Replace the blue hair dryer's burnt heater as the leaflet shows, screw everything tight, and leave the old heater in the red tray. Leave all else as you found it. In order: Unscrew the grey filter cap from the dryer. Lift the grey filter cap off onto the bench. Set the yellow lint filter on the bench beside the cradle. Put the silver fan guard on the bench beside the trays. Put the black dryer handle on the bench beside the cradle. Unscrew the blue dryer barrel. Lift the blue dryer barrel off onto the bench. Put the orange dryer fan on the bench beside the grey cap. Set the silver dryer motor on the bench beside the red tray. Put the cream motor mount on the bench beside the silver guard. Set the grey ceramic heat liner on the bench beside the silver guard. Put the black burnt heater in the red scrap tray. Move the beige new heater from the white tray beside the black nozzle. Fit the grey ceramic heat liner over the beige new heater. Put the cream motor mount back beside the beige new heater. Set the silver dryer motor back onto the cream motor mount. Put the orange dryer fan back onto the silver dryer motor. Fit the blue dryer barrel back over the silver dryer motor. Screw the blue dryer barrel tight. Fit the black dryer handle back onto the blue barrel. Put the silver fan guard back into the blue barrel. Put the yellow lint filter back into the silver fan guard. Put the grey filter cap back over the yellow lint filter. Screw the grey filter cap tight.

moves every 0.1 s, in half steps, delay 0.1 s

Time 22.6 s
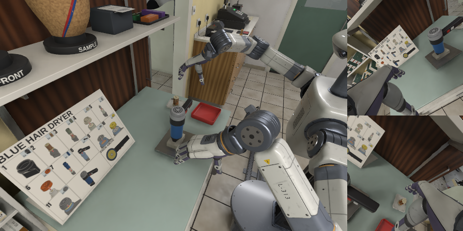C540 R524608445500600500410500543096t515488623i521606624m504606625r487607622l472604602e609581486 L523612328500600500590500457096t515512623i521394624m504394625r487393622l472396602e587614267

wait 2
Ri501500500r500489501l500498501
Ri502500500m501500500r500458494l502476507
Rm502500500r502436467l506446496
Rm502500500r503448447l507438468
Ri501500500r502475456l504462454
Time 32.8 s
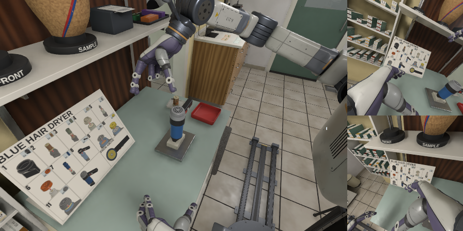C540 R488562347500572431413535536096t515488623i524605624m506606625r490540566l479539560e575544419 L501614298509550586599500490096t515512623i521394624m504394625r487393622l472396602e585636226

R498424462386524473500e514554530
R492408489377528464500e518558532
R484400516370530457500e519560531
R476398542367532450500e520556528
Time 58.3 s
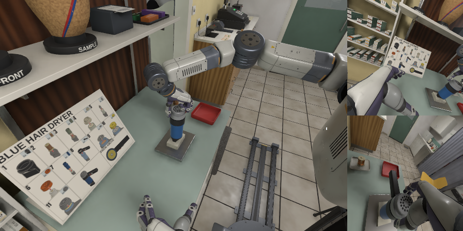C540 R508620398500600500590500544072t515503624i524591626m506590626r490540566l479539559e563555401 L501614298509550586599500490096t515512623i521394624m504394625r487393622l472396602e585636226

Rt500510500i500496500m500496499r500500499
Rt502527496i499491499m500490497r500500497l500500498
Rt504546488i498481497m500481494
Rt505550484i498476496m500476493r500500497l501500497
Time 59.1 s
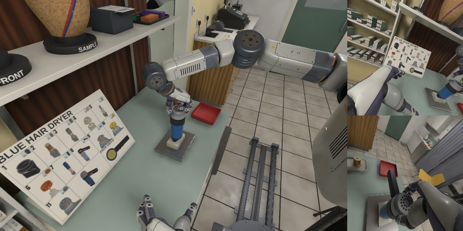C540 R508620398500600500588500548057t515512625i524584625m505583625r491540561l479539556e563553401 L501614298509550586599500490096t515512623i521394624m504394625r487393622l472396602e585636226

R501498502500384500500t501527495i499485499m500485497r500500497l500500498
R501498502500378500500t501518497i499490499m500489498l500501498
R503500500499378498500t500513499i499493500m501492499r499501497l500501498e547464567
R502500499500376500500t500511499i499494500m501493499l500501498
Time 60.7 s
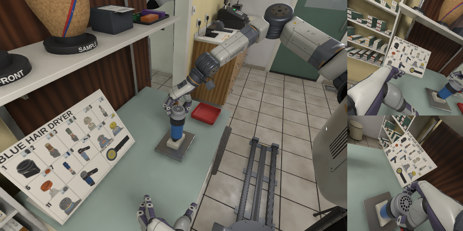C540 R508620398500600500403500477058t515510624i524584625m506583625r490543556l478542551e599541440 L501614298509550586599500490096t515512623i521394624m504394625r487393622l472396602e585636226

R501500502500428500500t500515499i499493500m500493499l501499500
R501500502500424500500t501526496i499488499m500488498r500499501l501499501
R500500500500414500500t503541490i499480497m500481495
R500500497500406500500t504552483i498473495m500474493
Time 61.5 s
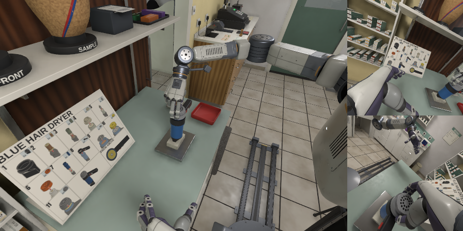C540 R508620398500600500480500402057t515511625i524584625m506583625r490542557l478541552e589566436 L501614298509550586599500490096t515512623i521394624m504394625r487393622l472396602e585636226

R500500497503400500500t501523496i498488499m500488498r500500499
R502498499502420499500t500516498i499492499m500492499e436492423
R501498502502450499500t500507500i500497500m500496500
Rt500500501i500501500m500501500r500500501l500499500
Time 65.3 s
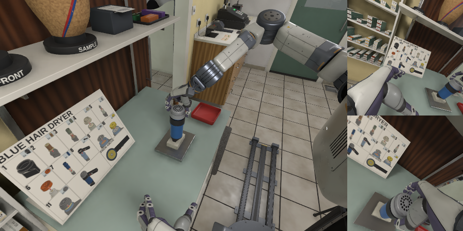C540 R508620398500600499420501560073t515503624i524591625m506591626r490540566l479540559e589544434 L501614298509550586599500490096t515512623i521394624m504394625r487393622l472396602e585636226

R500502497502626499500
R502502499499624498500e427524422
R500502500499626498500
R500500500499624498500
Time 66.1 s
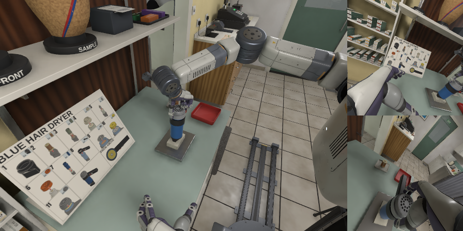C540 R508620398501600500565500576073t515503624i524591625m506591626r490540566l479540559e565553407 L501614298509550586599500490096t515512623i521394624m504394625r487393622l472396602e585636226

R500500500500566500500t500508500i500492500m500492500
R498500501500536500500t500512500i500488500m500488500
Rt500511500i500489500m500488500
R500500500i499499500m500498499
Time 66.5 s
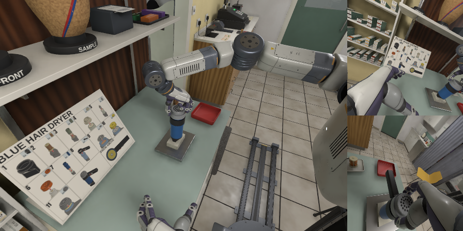C540 R508620398500600500593500537062t515508624i524585626m506585626r490540566l479540559e562556400 L501614298509550586599500490096t515512623i521394624m504394625r487393622l472396602e585636226

Rt502529496i498490499m500490497r500500498l500500498
Rt504547487i498480497m500481494r500500497
R500500500500492500500t505551484i498475496m500477493l501500497
R501498502500470500500t505552482i498471495m499472492r500500497
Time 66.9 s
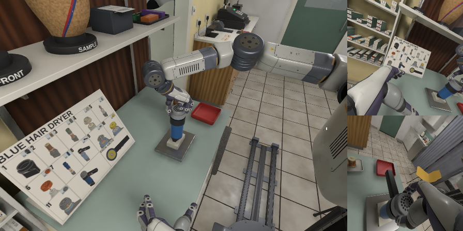C540 R508620398500600500593500537058t515511624i524584626m506584625r490540564l479540558e562556400 L501614298509550586599500490096t515512623i521394624m504394625r487393622l472396602e585636226

R501498502500442500500i497471494r500500497l501501498e510468517
R501498502501414502500t505550482l500500498
R500500500500392500500t504547485i498475496m500476494r500500497l500500498
R500500500500380500500t502540489i499479497m501480495l500500498e535442546
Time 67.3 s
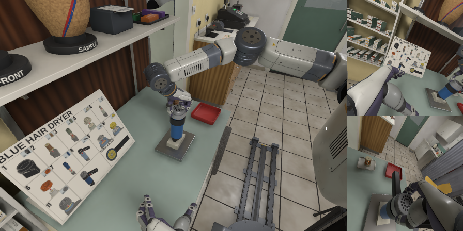C540 R508620398500600500576500565057t516511625i523584625m505584625r490540561l479540555e564551404 L501614298509550586599500490096t515512623i521394624m504394625r487393622l472396602e585636226

R500498500500378500500t501534492i499482498m501483496r500501497l500501498
R503500500500376500500t500528494i499485498m501486497l500501498e551464569
R503500500500376500500t500524496i499488499m500488498r500501498l500501498
R500498500500376500500i499487499r500501498
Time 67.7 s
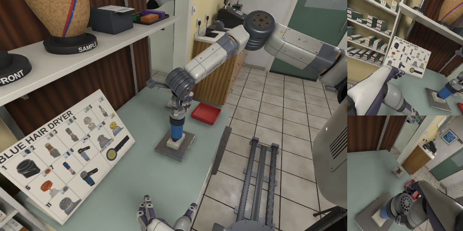C540 R508620398500600500506500600058t516511625i524584625m506584625r490540558l478541552e572542414 L501614298509550586599500490096t515512623i521394624m504394625r487393622l472396602e585636226

R500498500500376500500t500529495i499485498m500486497l500501499
R500498500500374500500t501537492i498481498m500482496r500502499e579494577
R502498499500378500500t503545487i498477496m500478494
R502498499498384501500t504549484i498475495m500476493e574504560
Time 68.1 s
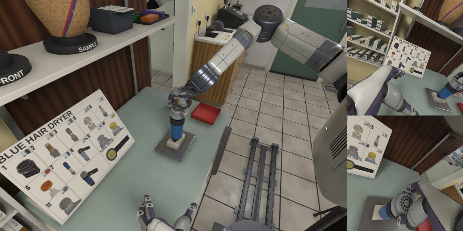C540 R508620398501600500431500572058t515510624i524583625m506584625r490542556l478542551e585540429 L501614298509550586599500490096t515512623i521394624m504394625r487393622l472396602e585636226

R500498500498392501500r499501500
R500500500498406501500t504547485
R498500501497420500500t503544487i497477496m499478494
R498500501499428498500t502539490i497480497m499481495e516510513
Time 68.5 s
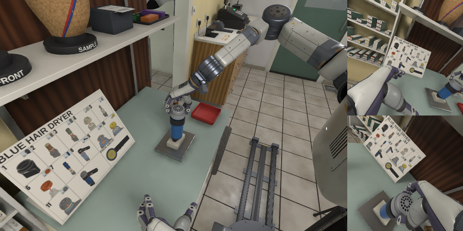C540 R508620398500600501400500507057t515511624i525583625m506584625r490543556l478542551e598541439 L501614298509550586599500490096t515512623i521394624m504394625r487393622l472396602e585636226

R498498501500432500500t502532494i498484499m500484497r500500499
R498498501500430500500t501527496i499487499m501487498e512562521
R500500500500428500500t501525496i499487499m501488498
R501500502500428500500t501525496m500488498
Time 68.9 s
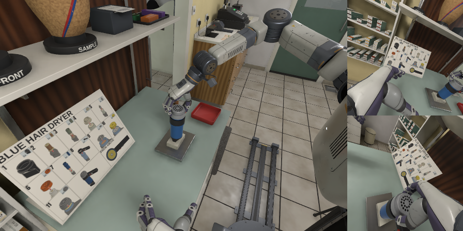C540 R508619398500600500408501462058t515510625i524583626m506584625r490543556l478542551e600547442 L501614298509550586599500490096t515512623i521394624m504394625r487393622l472396602e585636226

R500500500500418500500t502531494i498485498m500485497
R500500500500408500500t503543488i498478496m499479494
R499500498500398500500t504551483i497473495m499474493
R500500500500388500500
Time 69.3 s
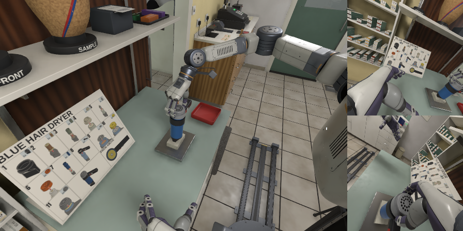C540 R508620398500600500440500420058t515510624i524583625m506584625r490543556l478542551e597560442 L501614298509550586599500490096t515512623i521394624m504394625r487393622l472396602e585636226

R500498500500382500500t504550483i497474495m500475493e406520427
R500498500500382500500t504547485i498476496m500477494
R499498498500392500500t503542489i498479497m500480495
R500500497503410500500t502536492i498482498m500483496
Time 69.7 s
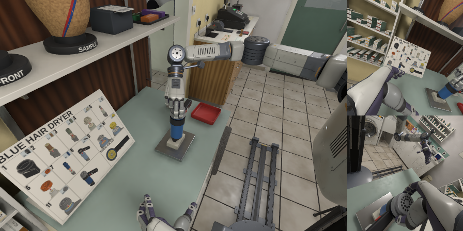C540 R508619398500600499509499400057t515511624i524583625m506583625r490543556l478542551e582566430 L501614298509550586599500490096t515512623i521394624m504394625r487393622l472396602e585636226

R502498499503436500500t502530494i498485498m501486497
R501494502504464499500t501525496i499487499m501488498
R500490503t501524496i499488499m501489498
R498488501t501526496i499487499m500487498
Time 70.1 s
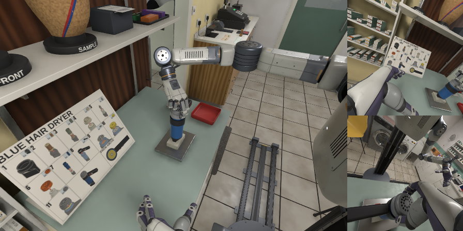C540 R508619398500600499553499415058t515510624i524583625m506584625r490543556l478542551e571566418 L501614298509550586599500490096t515512623i521394624m504394625r487393622l472396602e586636226

R500486500t502535492i498482497m500483496e501486502
R500488500t504545487i497477496m499478494e501486502
Rt505550484i497474495m499475493
hold
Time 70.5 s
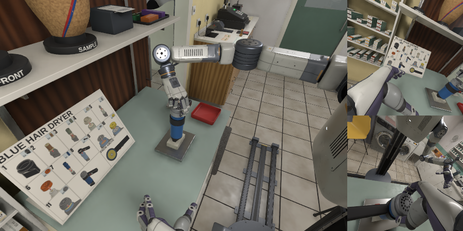C540 R508617398500600500554500416058t514511624i524583625m506584625r490543556l478542551e571564417 L501614298509550586599500490096t515512623i521394624m504394625r487393622l472396602e585636226

Rt505548485i498475496m500476494
Rt505545486i498477496m500478494
Rt504540489i498480497m500481495
R500498500t503533493i498483498m500484497
R500484500t502529495i498486499m500486498
R500468500t502527496m500487498
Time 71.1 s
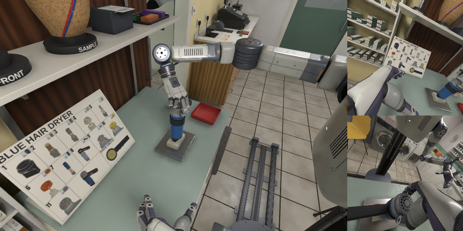C540 R508616398500600500554500416058t515511624i524583625m506584625r490543556l478542551e571564417 L501614298509550586599500490096t515512623i521394624m504394625r487393622l472396602e585636226

R495450493500512500500t502526496i498486499
R488442486500528500500t503529495i498485498m500485497
R478454476500548500500t504537491i498481497m500481495
R470474468498562501500t505547486i498475496m500476494e521484527
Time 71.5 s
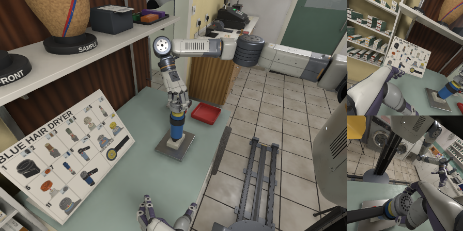C540 R507608397500600500547500412058t515510624i524583625m506584626r490543556l478542551e571560418 L501614298509550586599500490096t515512623i521394624m504394625r487393622l472396602e585636226

R466502463498570501500t505550483i498474495m500475493
R465516464500576500500
R466526463500574500500t504548485i497476496m500477494
R466532463498574501500t503544487i497477496m500478494
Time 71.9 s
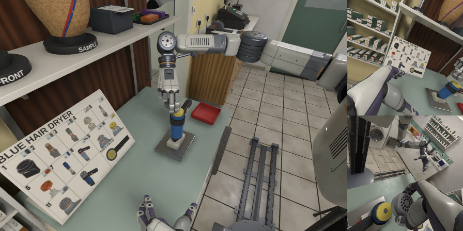C540 R501606391500600501506501400057t515511624i524583625m506583625r490543556l478542551e575559423 L501614298509550586599500490096t515512623i521394624m504394625r487393622l472396602e585636226

R469540463498572501500t503539490i498480497m500481496e523500525
R467546464498572501500t502532493i498484498m500485497
R467550464501570502500t502527496i498487499m500487498
R467552464501568502500t501524496i498488499m500489498
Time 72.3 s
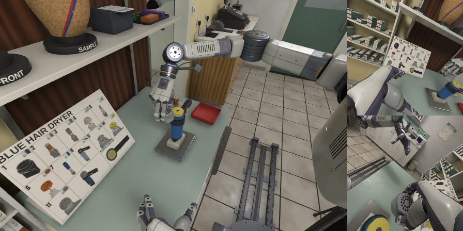C540 R495613383501600500458500409058t515511624i524583625m506584625r490543556l478542551e579560428 L501614298509550586599500490096t515512623i521394624m504394625r487393622l472396602e585637226

R467556464501568502500t501523497
R470558465500566503500t502528496i499486499m500487498e482468478
R471564466501566502500t503539490i498480497m500481495
R471568466501564502500t505551483i498474495m500475493e461466449
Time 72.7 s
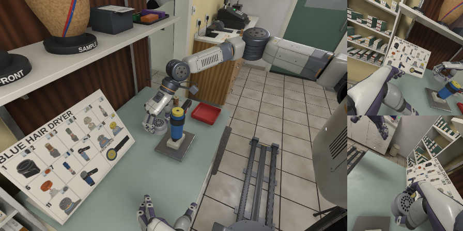C540 R489624377501600500423501436058t515510624i524583625m506584626r490543556l478542551e578557426 L501614298509550586599500490096t515512623i521394624m504394625r487393622l472396602e585637226

R472572468500560500500t505552481i497473494m500474492e458490444
R471576469500558500500t505553481i497471494m500473492e458520444
R473580472501556502500t504550483i497473495e465552454
R474586474501554502500t504546486i498475496m500476494e470582458 Le502500499
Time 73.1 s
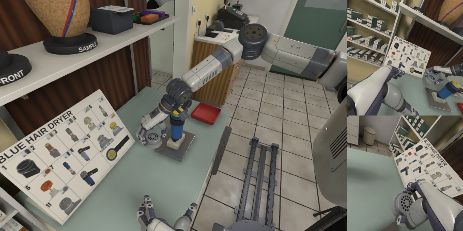C540 R483637371501600500404501472057t515511624i524583625m506584625r490543556l478542551e571554416 L501614298509550586599500490096t515512623i521394624m504394625r487393622l472396602e585636226

R478592476500548503500t503539490i498480497m500480496e477598460
R482598481501540502500t502530494i498484498m500485497e482592454
R488592486500528500500t501523496i498488499m500488498e485572454
R493578493500516500500t501519497i498490499m500490498
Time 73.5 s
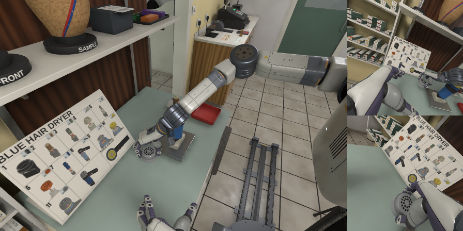C540 R479654366500600500400500503058t515511625i525583625m507584626r490543556l478542551e566571408 L501614298509550586599500490096t515512623i521394624m504394625r487393622l472396602e585636226

R496556498t501520497i498489499m500489498
R502538499t502528495i498485498m500486497
R501518502t503541490i498479497m499479495r500500501
R501508502t505553482i497472494m499473492
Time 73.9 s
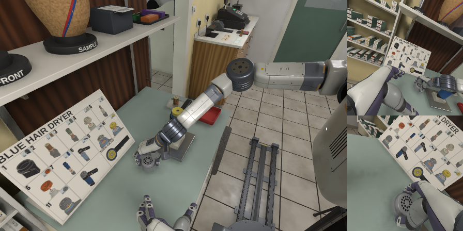C540 R478666365500600500401500510058t515510624i524583625m506584626r490543556l478542551e565579402 L501614298509550586599500490096t515512623i521394624m504394625r487393622l472396602e585636226

Rt505553481
hold
Rt505549484i497474495m500475493r500500499
Rt502531494i498484498m500484497
Rt500505500i500497500m500497500r500501500
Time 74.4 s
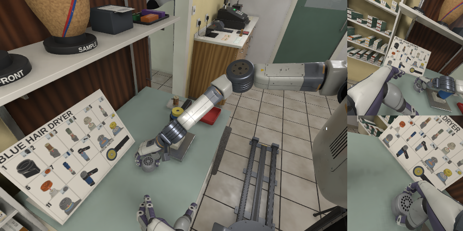C540 R478667365500600500401500510057t515511624i524583625m506583626r490543556l478542551e565580402 L501614298509550586599500490096t515512623i521394624m504394625r487393622l472396602e585636226

Rt500498500i500502500m500502500r500500501
Rt500497500i500504500m500504500
Rt500492499i500508500m500508500r500499501l500499501
Rt500491500i500510500m501510500r500499502
Rt500495500i500505500m501505500r500498506l501498505
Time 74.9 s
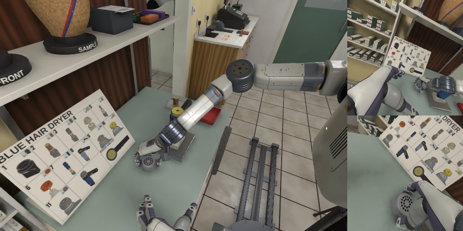C540 R478667365500600500401500510066t515506624i524587625m505588626r490543557l478542551e565580402 L501614298509550586599500490096t515512623i521394624m504394625r487393622l472396602e585636226

Rt500499500i499500500m501500499l501499503
R500498500t500502500i500497500r500499503l501499506
Rt500502500i500498500m500498500r500500502l500499504
R500492500r500500502l500499504
